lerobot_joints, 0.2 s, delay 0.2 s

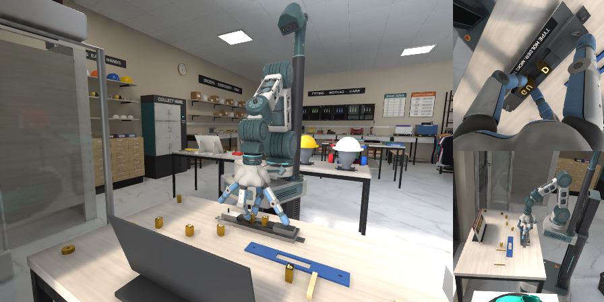R joints -95 76 4 137 0 39 6, 296 253 46, 0 1 -100, 97 23 1, 16, tips 0 -17 156, 114 0 147, 0 18 156, -122 0 139. Torso joints 594. Base. Camera 765 706 324, -62 -77 -12, -78 63 1
{"j1.pos": -94.9, "j2.pos": 76.1, "j3.pos": 3.9, "j4.pos": 136.6, "j5.pos": -0.4, "j6.pos": 39.2, "j7.pos": 5.9, "grip.pos": 10, "thumb_x.pos": 0.0, "thumb_y.pos": -16.9, "thumb_z.pos": 156.4, "index_x.pos": 113.8, "index_y.pos": 0.0, "index_z.pos": 146.8, "middle_x.pos": 0.0, "middle_y.pos": 17.8, "middle_z.pos": 156.1, "ring_x.pos": -122.5, "ring_y.pos": 0.0, "ring_z.pos": 138.9, "t1.pos": 594.3, "forward.pos": 0.0, "left.pos": 0.0, "turn_left.pos": 0.0}

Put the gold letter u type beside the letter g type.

{"j1.pos": -94.9, "j2.pos": 76.2, "j3.pos": 3.8, "j4.pos": 136.7, "j5.pos": -0.3, "j6.pos": 39.1, "j7.pos": 5.9, "grip.pos": 8, "thumb_x.pos": 0.0, "thumb_y.pos": -15.9, "thumb_z.pos": 156.4, "index_x.pos": 114.8, "index_y.pos": 0.0, "index_z.pos": 146.8, "middle_x.pos": 0.0, "middle_y.pos": 18.8, "middle_z.pos": 156.1, "ring_x.pos": -123.5, "ring_y.pos": 0.0, "ring_z.pos": 138.9, "t1.pos": 594.3, "forward.pos": 0.0, "left.pos": 0.0, "turn_left.pos": 0.0}
